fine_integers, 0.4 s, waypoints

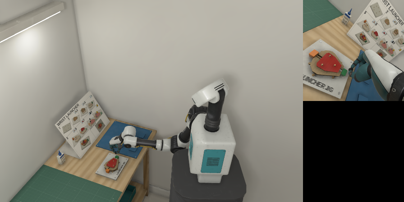R 502 -370 60, 0 0 -100, 94 -35 0, 2, tips 15 34 124, 16 58 125, 6 45 63, -10 42 56, -21 40 51. Base. Camera 251 935 1450, 1 -80 -59, -100 -2 1
50166,-37027,6026,25795,17897,-32,221,1539,3417,12395,1581,5820,12503,649,4456,6335,-1015,4158,5647,-2146,4041,5145,0,0,0

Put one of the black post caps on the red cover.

54350,-29452,6626,25783,17907,-32,0,1626,4359,12138,1706,4865,12186,641,4449,6289,-1015,4358,5547,-2146,4141,5045,-4,8,0
